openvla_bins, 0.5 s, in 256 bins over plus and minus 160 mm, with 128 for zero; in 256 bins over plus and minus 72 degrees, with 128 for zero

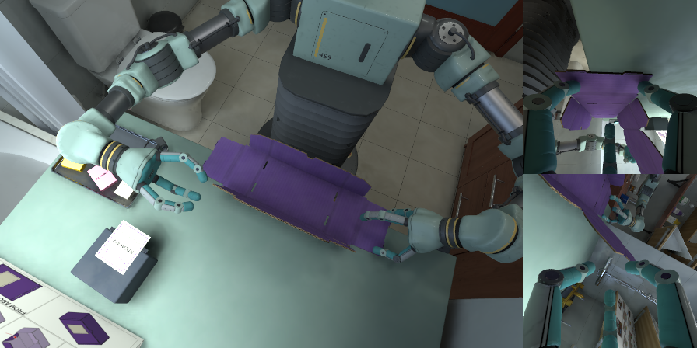R -134 37 602, 91 42 7, 19 -26 -95, 51, tips 0 -33 147, 29 17 147, -29 17 147. L 279 129 731, -62 8 78, 2 100 -8, 91, tips 0 53 146, 48 -28 146, -44 -26 147. Base. Camera 745, 4 -40 -92

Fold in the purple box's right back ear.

132 124 183 91 90 130 78 128 129 128 127 127 128 129 127 128 77 82 102 117 151 121 109 128 123 127 123 130 127 134 131 127 128 128 128
